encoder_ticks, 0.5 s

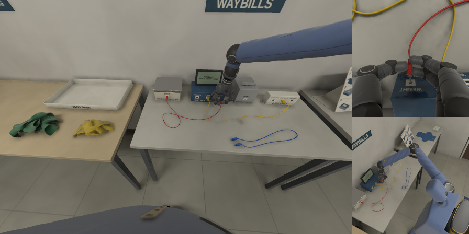R joints 108 23 -124 88 -62 15 60, 873 -141 44, 4 0 -100, -8 100 0, 4, tips 0 -16 157, 15 7 161, -15 13 160. Torso joints 623. Base. Camera 135 14 638, 66 15 -73, 22 -97 0
3277,2315,634,3051,1339,2217,2726,4,0,-16,157,15,7,161,-15,13,160,623,0,0,2048

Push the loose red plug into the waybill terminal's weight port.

3274,2312,634,3048,1342,2206,2731,0,0,2,146,15,-10,149,-15,-3,150,623,0,0,2048
